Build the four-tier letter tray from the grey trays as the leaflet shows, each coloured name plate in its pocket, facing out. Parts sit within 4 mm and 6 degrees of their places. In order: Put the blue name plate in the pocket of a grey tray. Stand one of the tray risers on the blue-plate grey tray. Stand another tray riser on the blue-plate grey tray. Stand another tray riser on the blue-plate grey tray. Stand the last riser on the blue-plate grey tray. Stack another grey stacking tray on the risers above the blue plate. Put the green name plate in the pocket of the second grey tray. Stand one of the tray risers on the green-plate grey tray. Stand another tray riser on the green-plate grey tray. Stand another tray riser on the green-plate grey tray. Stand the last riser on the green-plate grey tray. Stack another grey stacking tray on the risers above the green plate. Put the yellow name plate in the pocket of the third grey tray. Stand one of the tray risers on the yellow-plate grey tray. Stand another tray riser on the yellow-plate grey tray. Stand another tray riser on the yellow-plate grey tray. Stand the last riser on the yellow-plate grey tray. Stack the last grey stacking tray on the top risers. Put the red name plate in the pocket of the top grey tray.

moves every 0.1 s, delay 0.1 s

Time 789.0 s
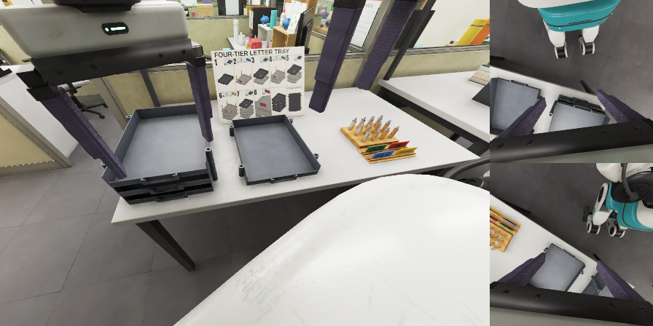C546 R543533321500600500419500441128e606485286 L470546299500600500419500441128e421491244 E464546

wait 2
R501500500500501501500
R503500501500503502500
R504501501499505502500
R505501501499508503500
R506501502498509505500
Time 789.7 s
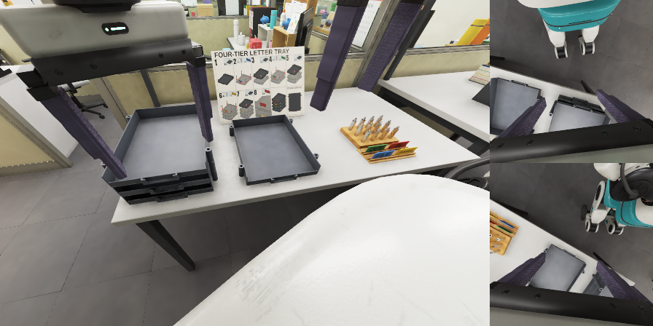C546 R544533321497600499416497446128e608487286 L470546299500600500419500441128e421491244 E464546

R508502502498510506500
R508504502497512506500
R508505502496513507500e514521501
R507505502495514508500e515525503
R505507502494515508500e513526504
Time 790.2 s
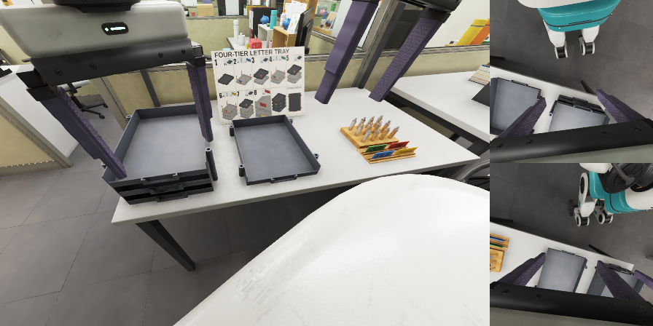C546 R548535323483599496407483466128e615496285 L470546299500600500419500441128e421491244 E464546

R504508501493515508500e512527504
R502509501492514508500e510529507
R499510501491514507500e508530511
R495510502490513506500e505530514
R491510501490512506500e502530516
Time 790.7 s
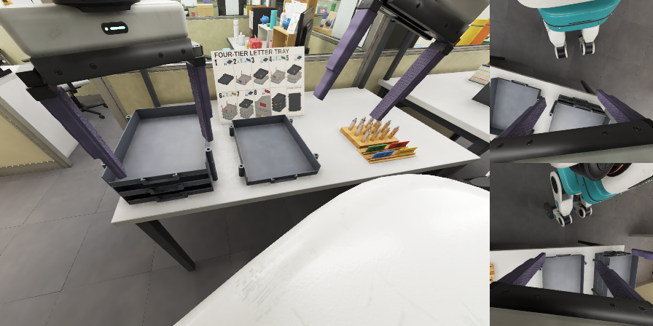C546 R549540323466593488406465497128e621512289 L470546299500600500419500441128e421491243 E464546

R488510500489511505500e499530519
R486508499488510504500e495528522
R483507499489509502500e492526524
R480506499489507500500e488520526
R478504498490506498500e485514528
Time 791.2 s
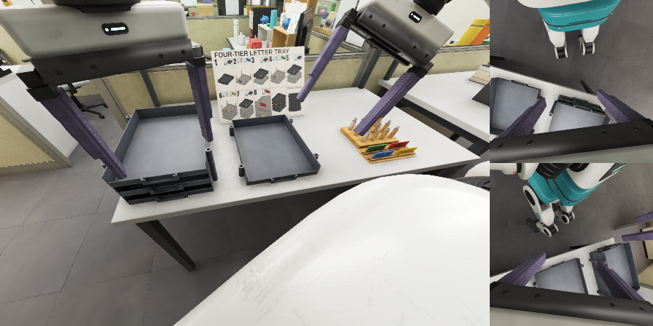C546 R541544323456586477411461523128e620528299 L470546299500600500419500441128e421491243 E464546

R477502497491506497500e483511528
R477499495492506495500e479507527
R478498495494506493500e478501526 Le499500500
R478497495496506492500e478495522
R479496494497507490500e477489521
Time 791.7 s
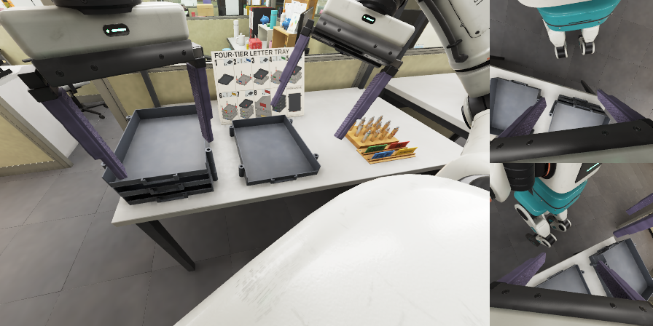C546 R529545321461586468412474539128e610533314 L470547299500600500420500441128e421491244 E464546

R481496495499507489500e478485518
R484495496501507489500e479482515
R486493496502508489500e480479512
R488493496503509489500e483477508
R491494497505509490500e484477505
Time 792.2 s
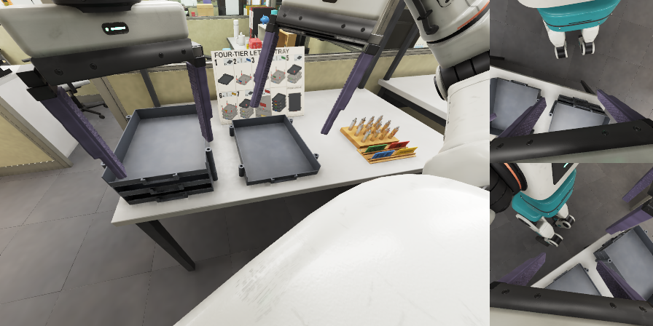C546 R520542318476593473415493552128e597524324 L470546299500600500419500441128e421491244 E464546

R493494498506510490500e485477503
R495494499506510490500e487475500
R496493500506510491500e489476498
R498493501506510493500e491480497
R499494501506509494500e493482496
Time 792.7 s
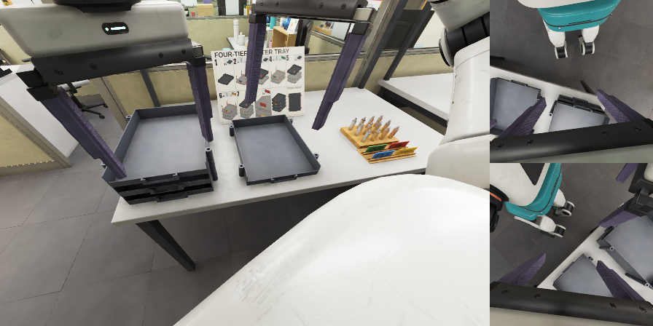C546 R516538318491599487426502567128e589510325 L470546299500600500419500441128e421491244 E464546

R500495501506508494500e494482495
R500495501505507495500e495484495
R500496501505506497500e496488495
R500497502504505498500e497491496
R500498501502503498500
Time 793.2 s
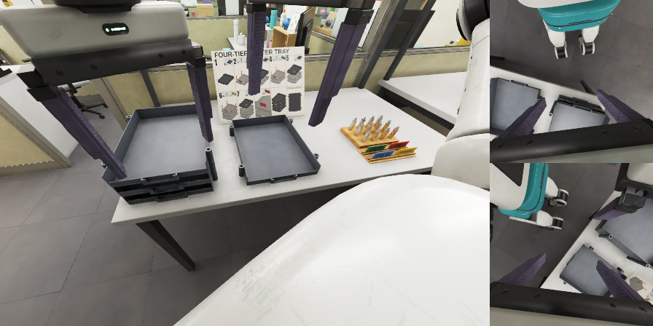C546 R516535318499600499436500577128e585501323 L470546299500600500419500441128e421491244 E464546

R500498500501502499500
hold
hold
hold
B501500496
B505500484
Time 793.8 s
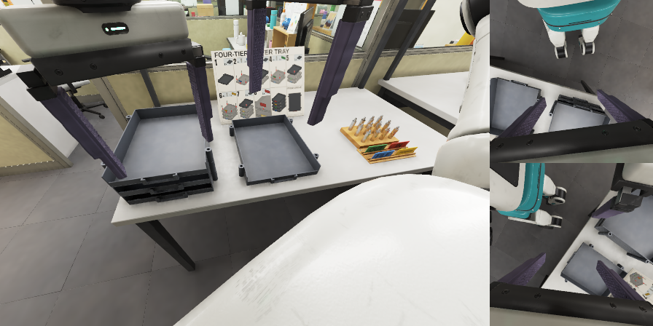C546 R516535319500600500438500579128e584499322 L470546299500600500419500441128e421491244 E464546

B511500469
R501501501 B516499455
B519499444
R501500501 L501500501 B522499436
R501500500 B523499432
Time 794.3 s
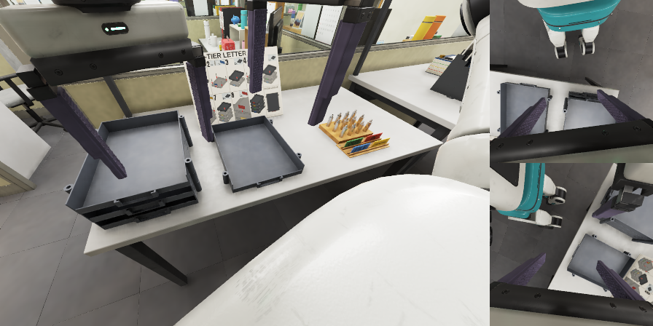C546 R517535319500600500438500579128e583500323 L470546299500600500419500441128e421491240 E464546

B524498431
L501500500 B522498434
B520499441
B516499451
B512500464
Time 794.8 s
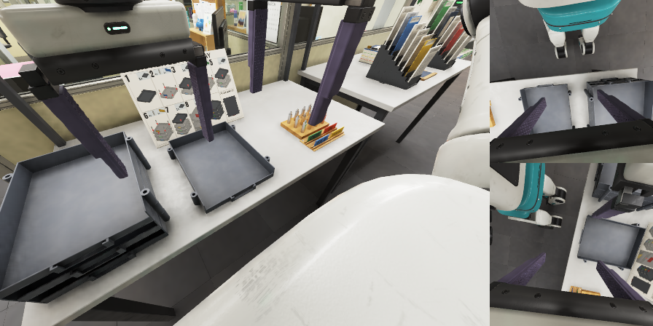C546 R517535319500600500438500579128e583500323 L470546299500600500419500441128e422491241 E464546

B507500478
R499499500 L499500499
hold
hold
hold
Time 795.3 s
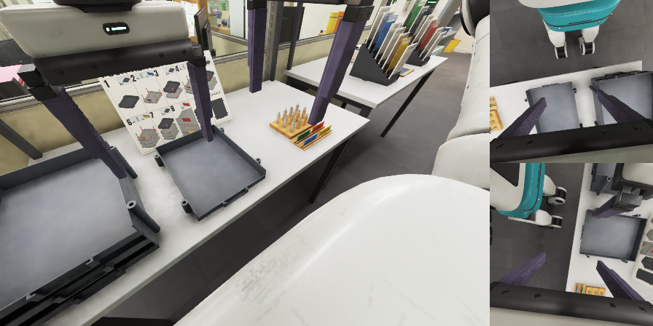C546 R517535319500600500438500579128e585500322 L470546299500600500419500441128e421491244 E464546

hold
E504499
E521492
E544484
E559479
E553481
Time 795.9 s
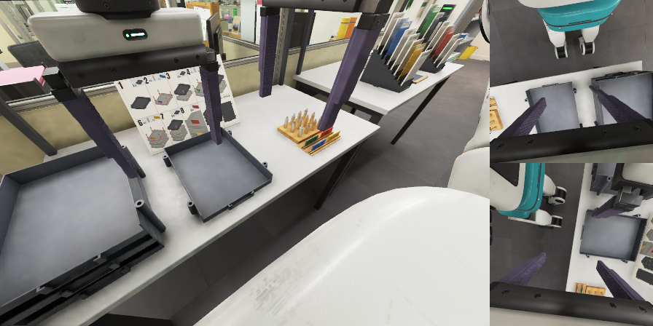C545 R523535317500600500445500583128e591500315 L476547301500600500415500447128e423492249 E468545

hold
hold
hold
hold
hold
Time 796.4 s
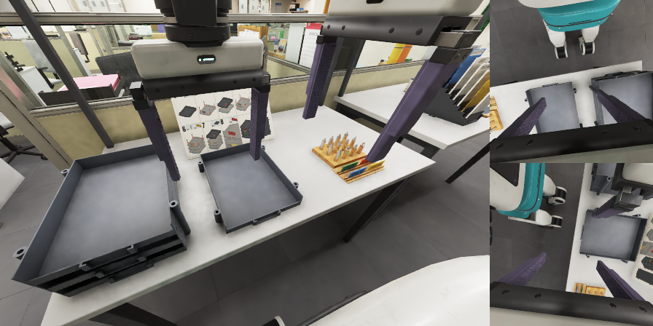C541 R539537311500600500461500592128e606502297 L489548304500600500407500463128e428493263 E479541

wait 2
R502502502500500500460 L495501500500495501460
R505505504500500500460 L488503500499490503460
R508508506500500500460 L480505501499483505460
R511510508 L474507501500477507460
R515513511500500500460 L471507501501474508460
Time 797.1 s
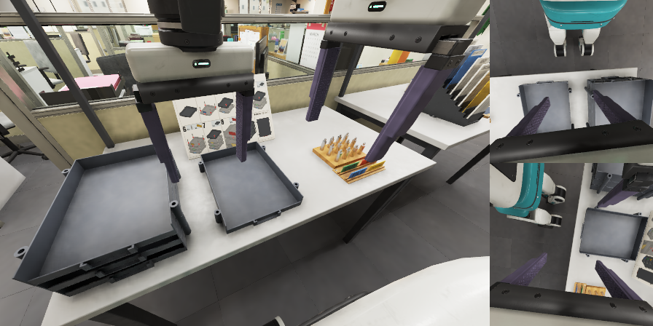C541 R541539312500600500461500592111e607504296 L484550304496600499414496450098e426493262 E479541

R518516513500500500460 L469507501502473508460
R521519515500500500460 L468508501504473509469e493491490
R521520516500500500478 L468508501506473509500e494490489
R522520516 L469507502507473508500e493492489
R521519517 L468507503509473508500e493492489
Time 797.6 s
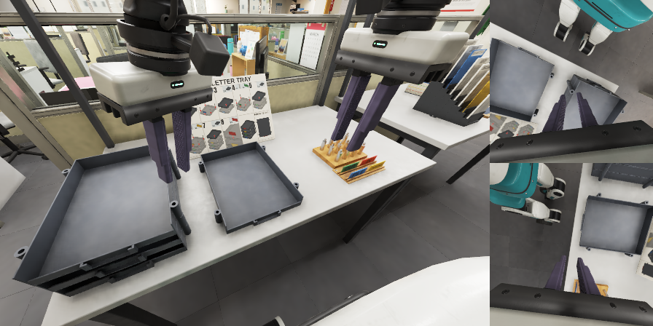C541 R551548320499600500461500592028e614513294 L467554305481598499451490413028e422489257 E479541

R521519517 L468507503511473507500e492492488
R522519516 L469507502512474506500e491492488
R522520516 L468507502513475505500e491492487
R521520517 L469508503514475504500
R521519517 L469507504515475503500
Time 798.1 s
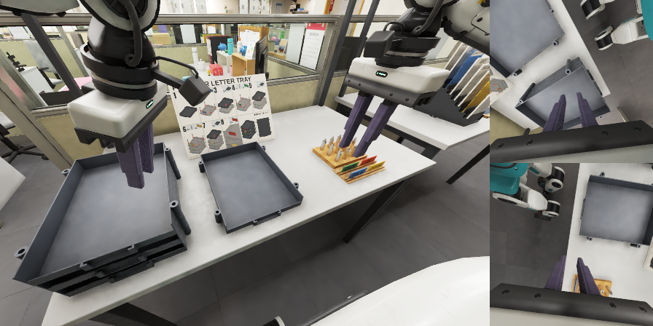C541 R563559329499600499461500592028e621522291 L449558306468594506501506400028e417485250 E479541

R522519516 L469507503516476502500
R522519516 L470507503517476501500
R521519516 L470507503518477500500
R521520516 L470507504519478498500
R522520516 L470507504519478496500e485498481
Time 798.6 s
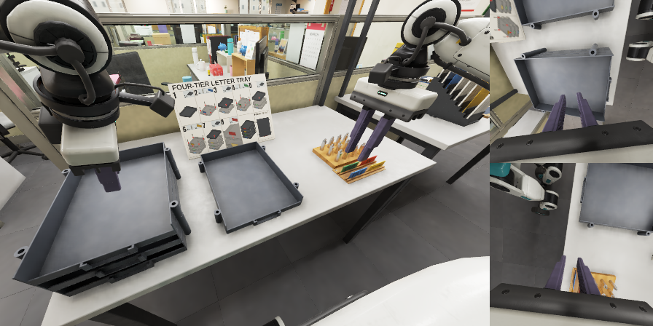C541 R575570338499600499461500592028e624528287 L432562308459590518544536418028e410482242 E479541

R521519517 L471507503519478494500e484499480
R522519517 L471507503519479493500e476508482
R521519516 L471507504518479491500e468518484
R521520516 L471508504518479489500e463526484
R522520516 L471507504518480488500e465527481
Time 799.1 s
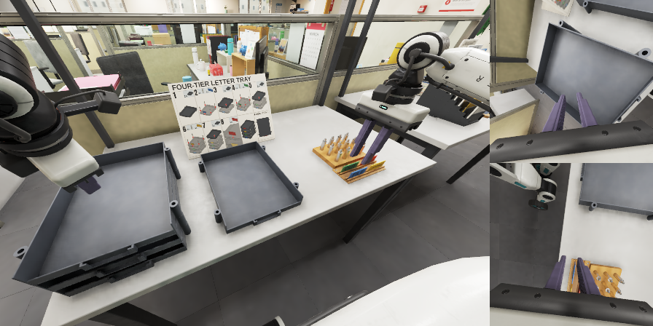C541 R587581347499600499461500592028e626532286 L416566310460585533576551460028e398485232 E479541

R521519516 L472508503517481487500e466531479
R520518516 L472508503516481486500e469531477
R519517515 L471508503516481485500e475527474
R517515512 L472508503515481483500e477530473
R513512510 L474507503513482483500e479534475
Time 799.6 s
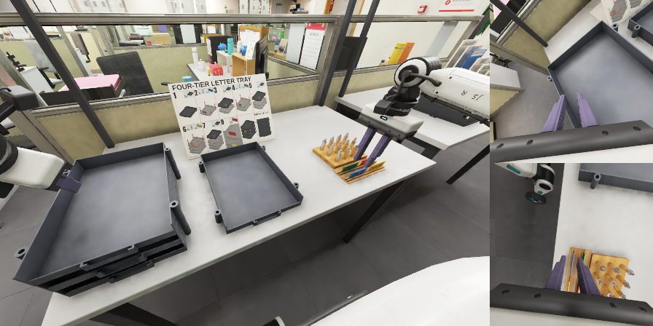C541 R599592356499600499461500592028e625533286 L400571311467582546594534507028e380502219 E479541

R509509508 L477506502510485485500
R508507506 L481505502508488487500
R507506504 L486503501505491490500
R504504503 L491503501503494493500
R502502503 L496501501502497496500
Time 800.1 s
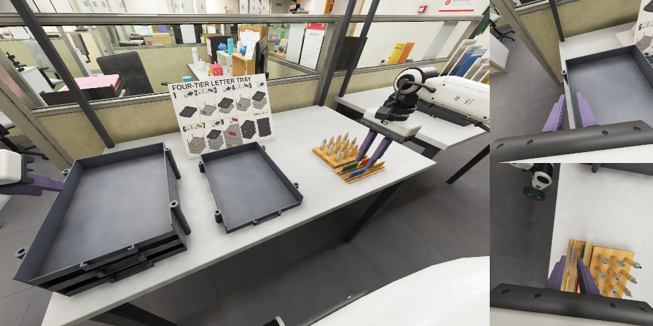C541 R604597360499600500461500592028e624533288 L388574313476581553593504537028e373515209 E479541

hold
R500500500
L500500500
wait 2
R500507500
R500514499500500499500
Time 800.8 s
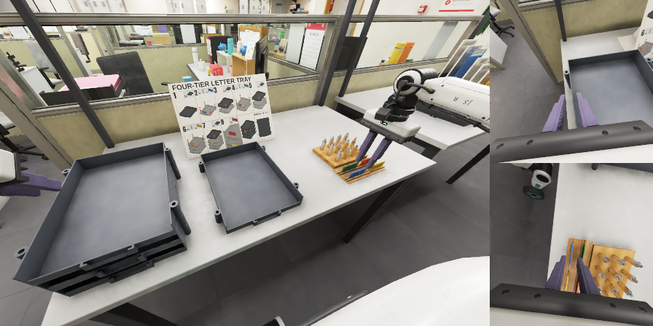C541 R605597361499600500461500592028e624533288 L387574313477581554592500539028e372516207 E479541

R500518498
R500518499
R500514500
R500510500
R500505500
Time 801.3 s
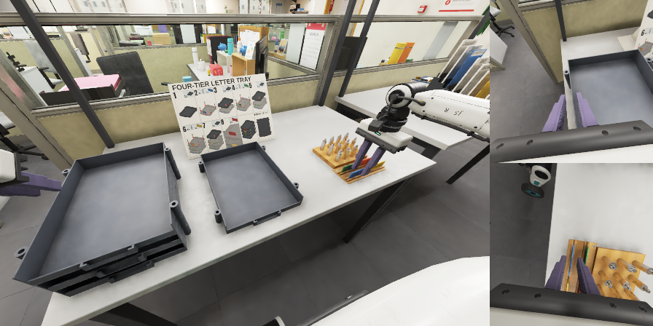C541 R605606360500600500461500592028e624534288 L387574313477581554592500539028e372516207 E479541

hold
hold
hold
hold
R500500500500500500472
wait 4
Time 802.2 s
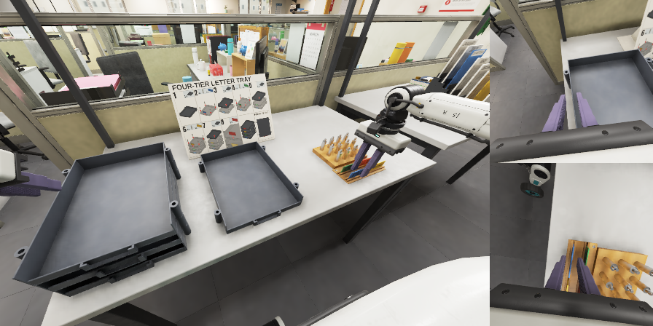C541 R605607360500600500461500592024e624535288 L387574313477581554592500539028e373516207 E479541

hold
hold
hold
R500496500
R500490500
R496488496
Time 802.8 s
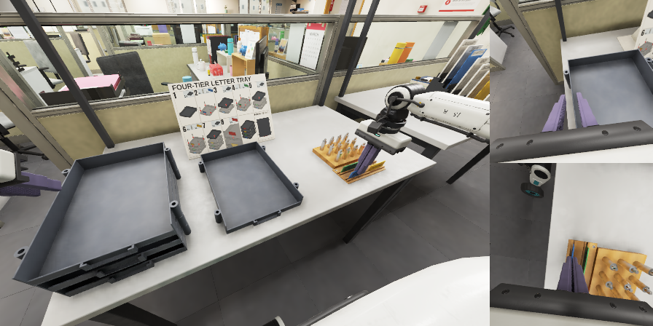C541 R605606360500600500461500592002e624534288 L387574313477581554592500539028e372516207 E479541

R489490489501500499500
R479491479
R468491467500500499500
R461492462500500498500
R456492462500500498500
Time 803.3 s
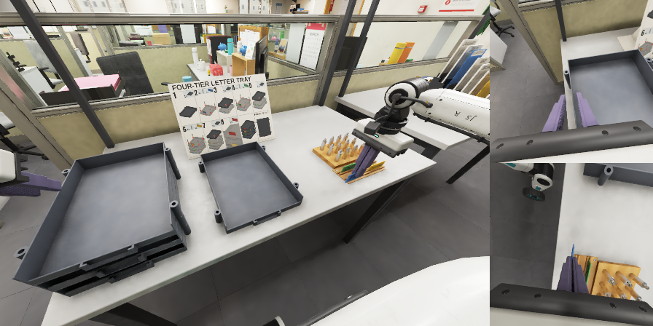C541 R593600349503600502461499592002e628536283 L387574313477581554592500539028e372516207 E479541

R452493466
R448494470499500499500
R445495474500500498500e486484522
R444497477e481479528
R443497480500500499500e473477534
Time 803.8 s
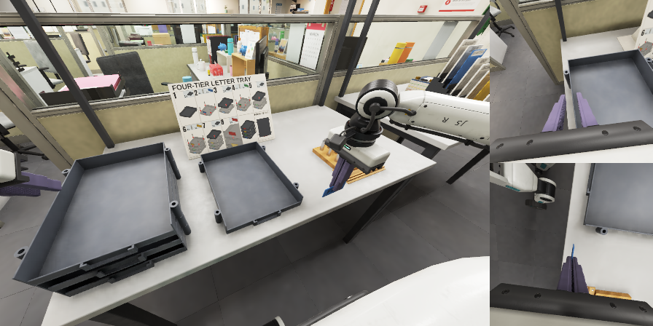C541 R566597332507600504461499592002e625533287 L387574313477581554592500539028e373516207 E479541

R442498482500500499500e464477538
R441498484500500499500e458477538
R441498483500500499500e453478536
R445498483e449482531
R451497484500500500500e453485524
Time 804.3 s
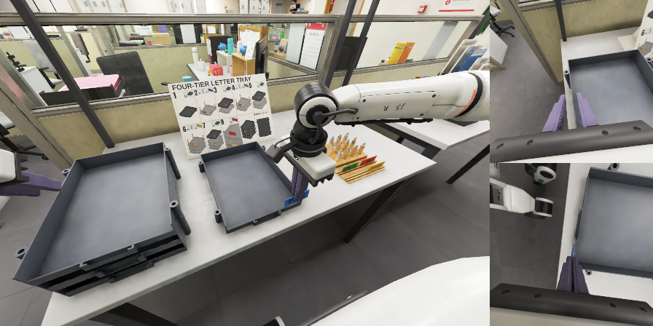C541 R535595322511599505461500592002e604520307 L387574313477581554592500539028e373516207 E479541

R461500486500500500500
R474505489500500500500
R486509493
R494511498
R499510500
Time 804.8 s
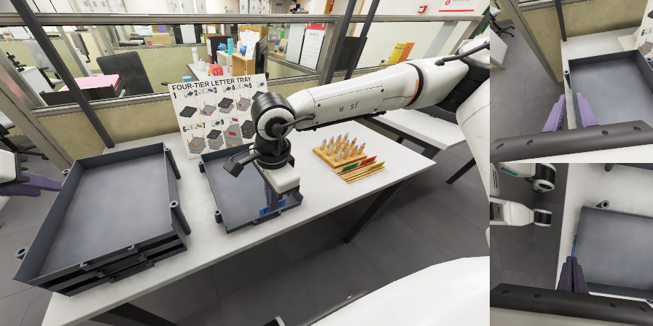C541 R519597316512599505461500592002e585516316 L387574313477581554592500539028e373516208 E479541

hold
R500501500
hold
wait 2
R500504501
R500507501
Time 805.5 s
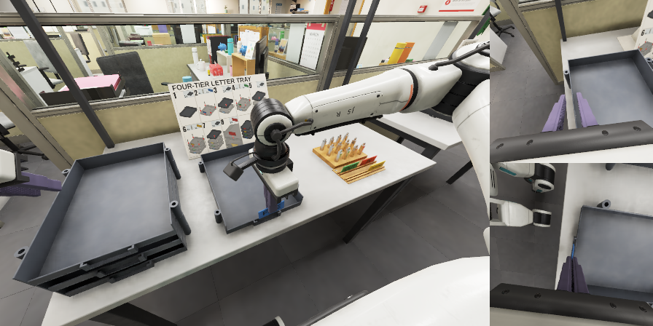C541 R519599316512599505461500592002e585517316 L387574313477581554592500539028e372516207 E479541

R500508501
R499506501501500500500
R498504502
R496502502
R495500501
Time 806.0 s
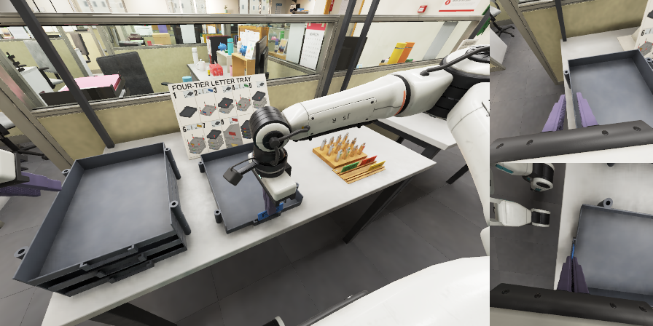C541 R519603317512599505461500592002e584519317 L387574313477581554592500539028e373516207 E479541

R495500499
R494500498
R495500498500500501500
R497501499499500503500
R500502500498500505500
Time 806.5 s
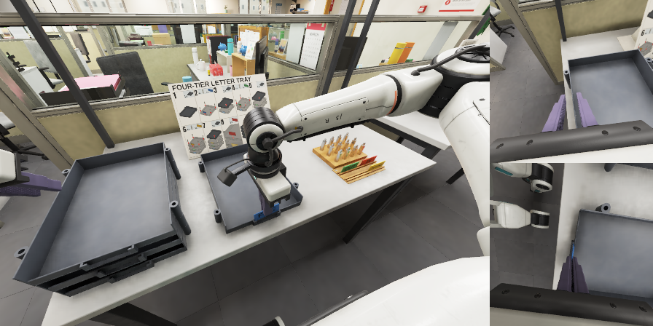C541 R516603317512599505461500592002e581519318 L387574313477581554592500539028e373516207 E479541

R502503500497500506500
R502504500497500506500
hold
hold
hold
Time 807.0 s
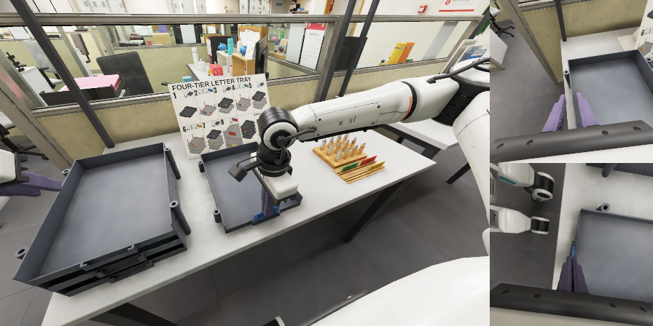C541 R516604317502600501461500592002e588522316 L387574313477581554592500539028e372516207 E479541

hold
hold
R501504500500500501500
R501507500499500502500
R501507500
R501505500500500500526
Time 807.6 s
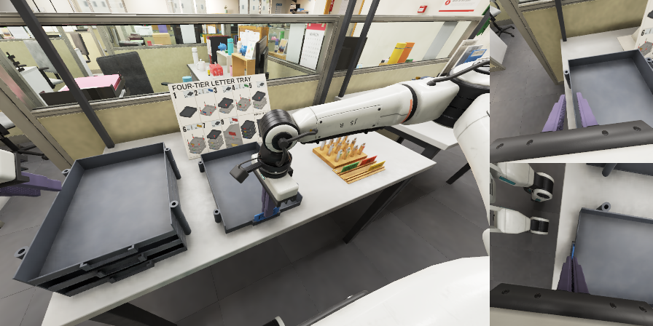C541 R517606317501600501461500592002e590523316 L387574313477581554592500539028e373516207 E479541

hold
hold
hold
hold
hold
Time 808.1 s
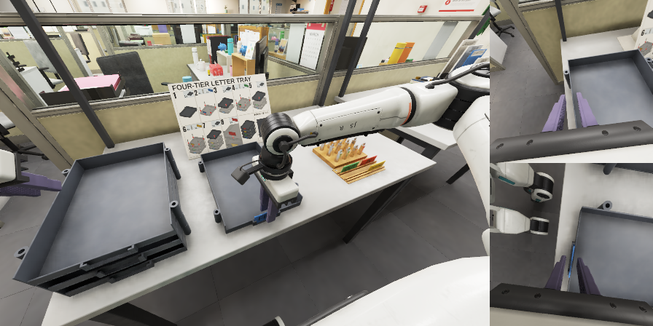C541 R517607317501600501461500592028e590523316 L387574313477581554592500539028e372516207 E479541

R500499500
R500492500
R501484501e503492497
R507482506500504501500e510492493
R515484513500509502500e522495488
R527484523501517504500
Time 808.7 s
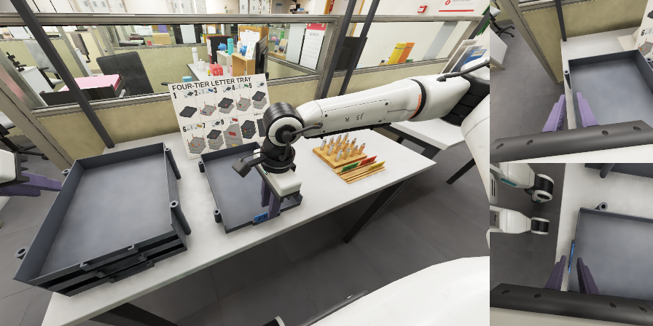C541 R518602318500600501463499593028e592521314 L387574313477581554592500539028e373516207 E479541

R537483531502523505500
R543483536503526505500
R545485538503528505500
R546489539502528505500
R547492540502527505500
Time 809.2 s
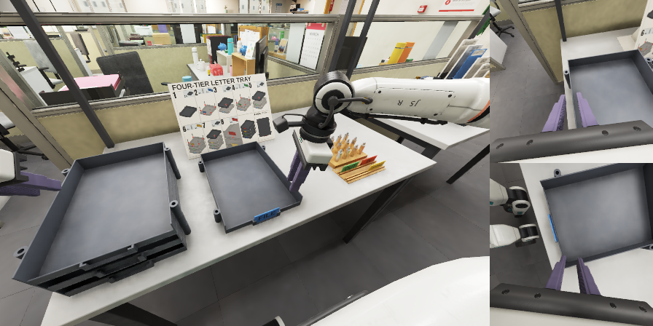C541 R538592335492599506506494600028e613525301 L387574313477581554592500539028e372516207 E479541

R547494540503527505500
R547495539503528505500e515508482
R548497540503528505500e511506486
R548499541503527505500e508505489
R547501540503527505500e504502494
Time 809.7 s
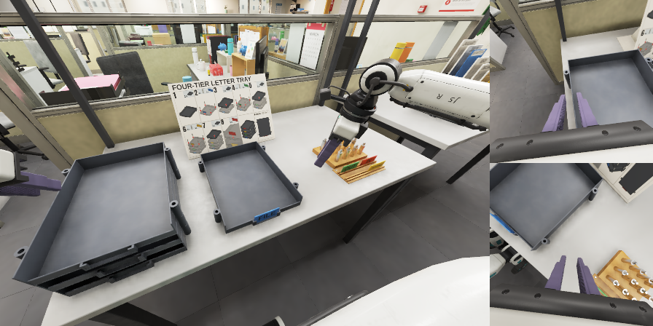C541 R565589357487598516557494582028e623531290 L387574313477581554592500539028e373516207 E479541

R546501539503527505500e502501497
R542503536503524504500e500502500
R536509530503521504500
R524517522502515502500
R514524513501509501500
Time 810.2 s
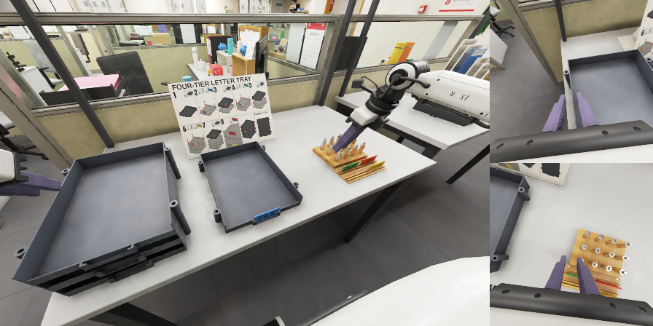C541 R589591377487596526588500547028e624532289 L387574313477581554592500539028e373516207 E479541

R506528506501504500500
R502527502
R500521500501500500500
R499513500
R499506500
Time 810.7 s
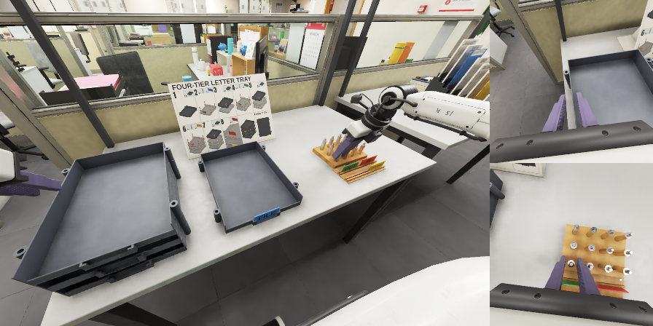C541 R593604380488595528592500539028e623534290 L387574313477581554592500539028e373516207 E479541

hold
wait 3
R500500500500500500472
hold
hold
hold
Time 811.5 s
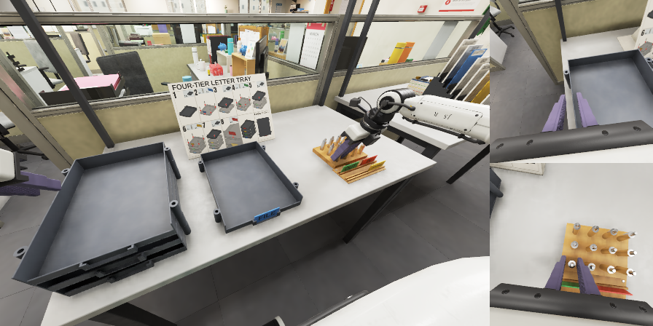C541 R592606380488595528592500539028e623534290 L387574313477581554592500539028e373516207 E479541

hold
hold
R500496500
R500490500
R493486499
R481488498
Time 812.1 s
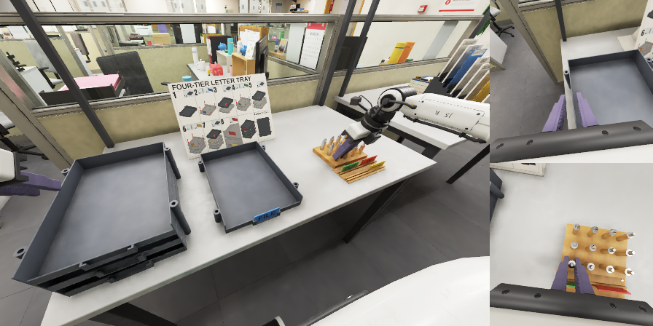C541 R592604380488595528592500539014e623534290 L387574313477581554592500539028e373516207 E479541

R466490497
R451489495
R442488494e485487518
R439488493
R438488493
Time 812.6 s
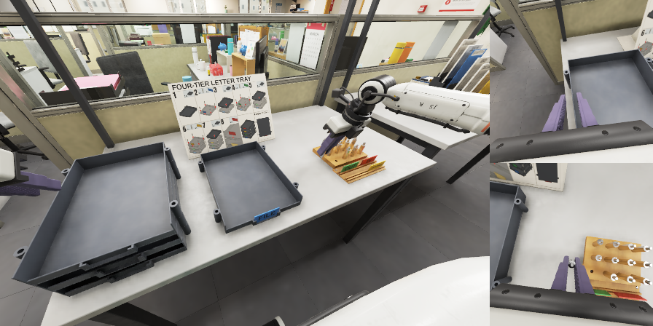C541 R571598378488595529592500539014e619531295 L387574313477581554592500539028e372516207 E479541

R438491493
R438493493
R438494493e466485524
R438495493
R437495493
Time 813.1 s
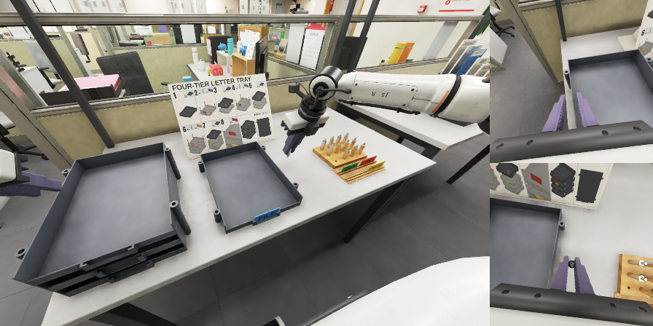C541 R537593374488595528592500539014e603523308 L387574313477581554592500539028e372516207 E479541

R438497493
R438497494
R437497494e449492515
R437498493e447492511
R438497493
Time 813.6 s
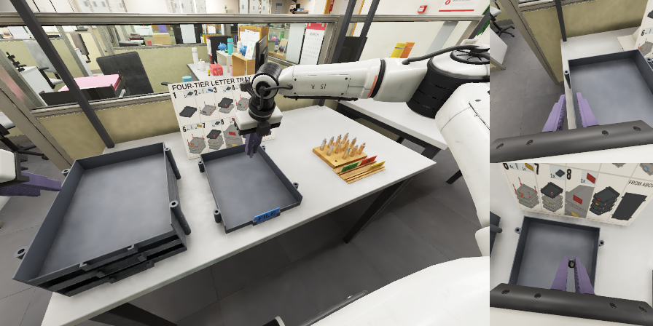C541 R502591370488595528592500539014e577519319 L387574313477581554592500539028e372516207 E479541

R438497493
R441496493
R446494494
R457497496
R470503497
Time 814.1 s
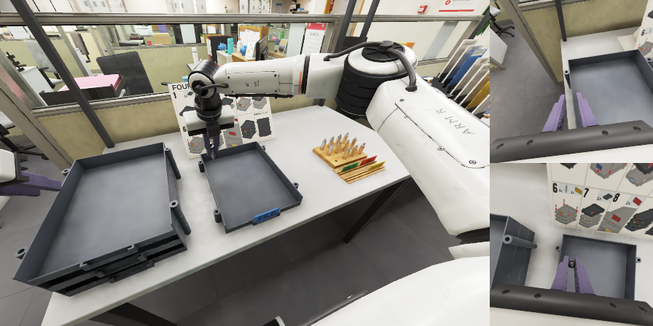C541 R469589366488595528592500539014e547518320 L387574313477581554592500539028e373516207 E479541

R483508499
R494511500
R499510500
hold
hold
